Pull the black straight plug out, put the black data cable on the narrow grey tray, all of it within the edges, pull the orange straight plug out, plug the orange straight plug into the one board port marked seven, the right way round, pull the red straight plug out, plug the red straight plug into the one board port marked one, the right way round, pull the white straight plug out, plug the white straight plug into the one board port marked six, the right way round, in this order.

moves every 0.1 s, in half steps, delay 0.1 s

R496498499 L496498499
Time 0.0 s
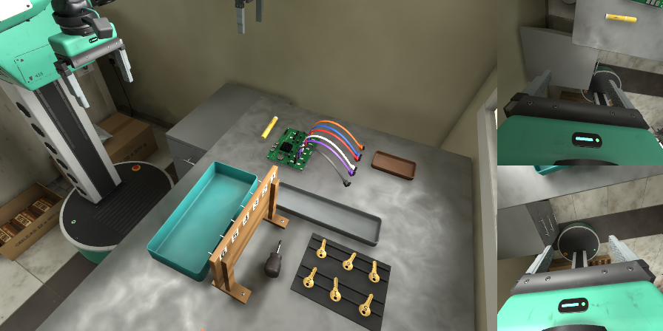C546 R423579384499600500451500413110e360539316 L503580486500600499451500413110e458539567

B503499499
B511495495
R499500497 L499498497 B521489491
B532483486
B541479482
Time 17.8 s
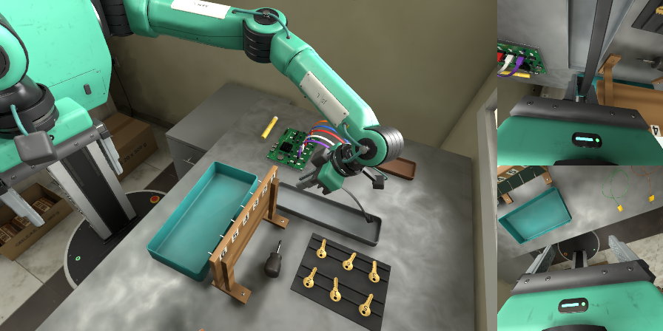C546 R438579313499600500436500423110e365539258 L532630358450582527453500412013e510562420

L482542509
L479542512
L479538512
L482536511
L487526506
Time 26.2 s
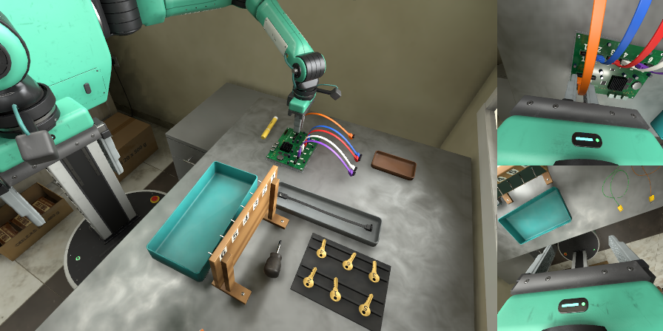C546 R438579313499600500436500423110e365539258 L542642428500600500451500413013e497556504

hold
hold
hold
hold
hold
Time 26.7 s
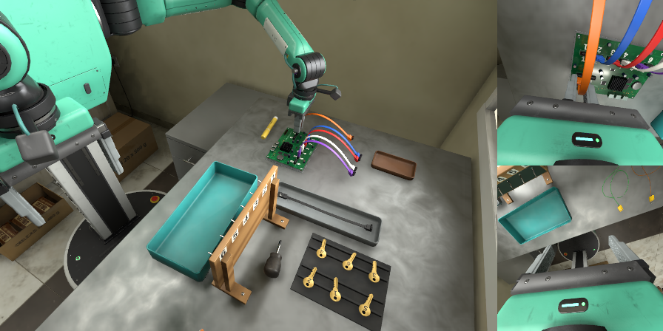C546 R438579313499600500436500423110e365539258 L542642428500600500451500413013e497556504

hold
hold
hold
hold
hold
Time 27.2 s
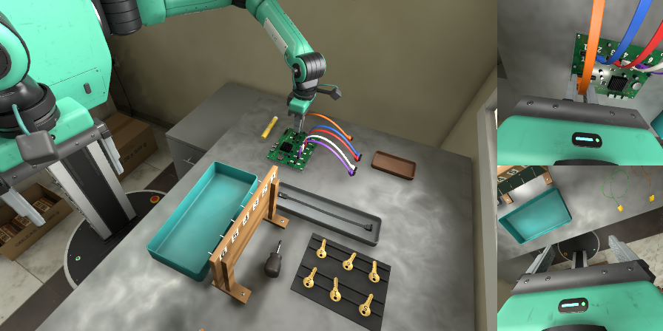C546 R438579313499600500436500423110e365539258 L542642428500600500451500413013e497556504

hold
hold
hold
L497498501
L497502501
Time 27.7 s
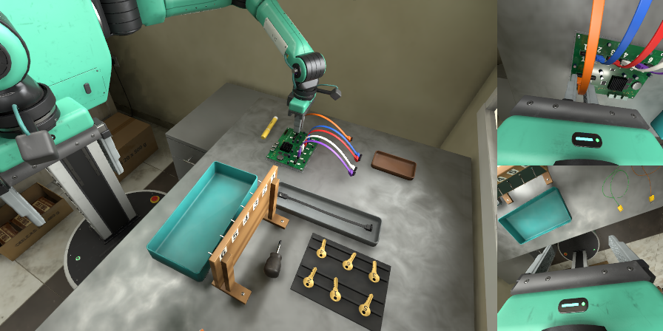C546 R438579313499600500436500423110e365539258 L542642428500600500451500413013e497556504

L498506499
L498508499
L496510499
L496512501
L496516501
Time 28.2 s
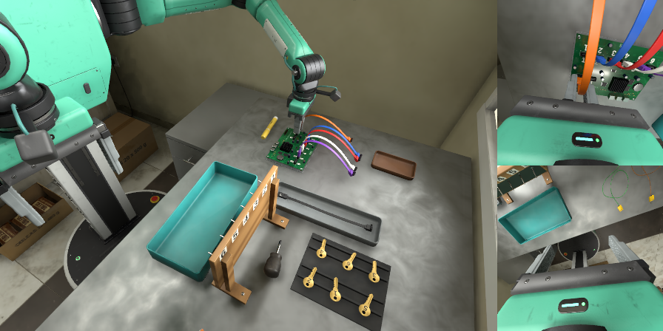C546 R438579313499600500436500423110e365539258 L542643428500600500451500413013e497556504

L496518501
L496520501
hold
L496510501
L496504501
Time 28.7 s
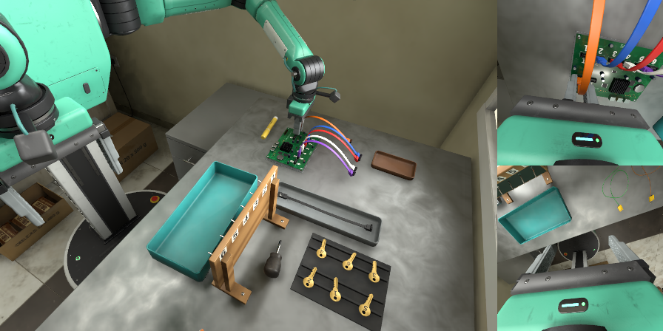C546 R438579313499600500436500423110e365539258 L542644428500600500451500413013e497557504

L496498501
L496494501
L496492499
hold
hold
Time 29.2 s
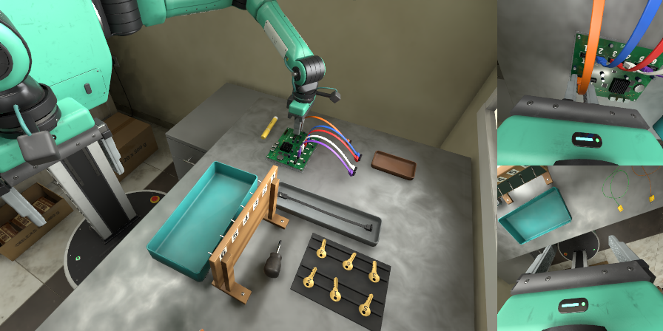C546 R439579313499600500436500423110e365539258 L542644428500600500451500413013e497557504

hold
L496494499500500500510
L496496499500500500503
L497498501
hold
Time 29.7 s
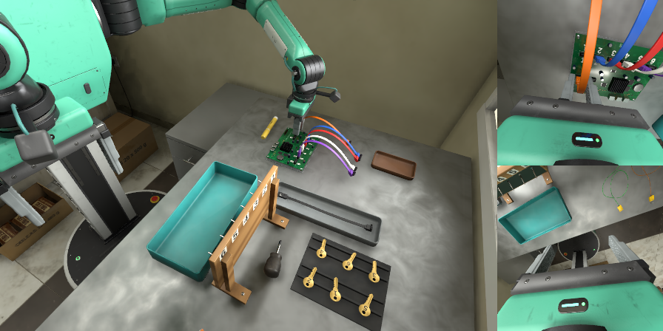C546 R438579313499600500436500423110e365539258 L542644428500600500451500413016e497557504

hold
hold
hold
hold
L496480501
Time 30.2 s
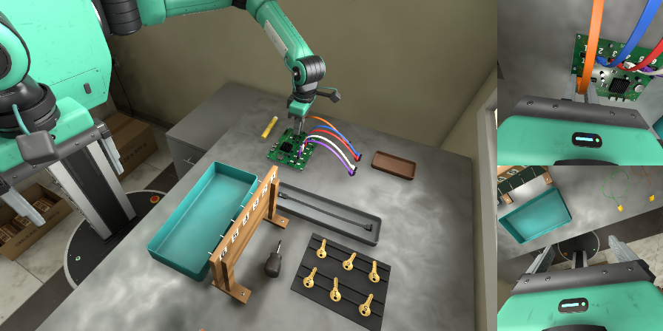C546 R438579313499600500436500423110e365539258 L542644428500600500451500413016e497557504

L498460499
Re502500501 L498440499e496484507
L496428499e494482506
L499420489e497480501
L504422476
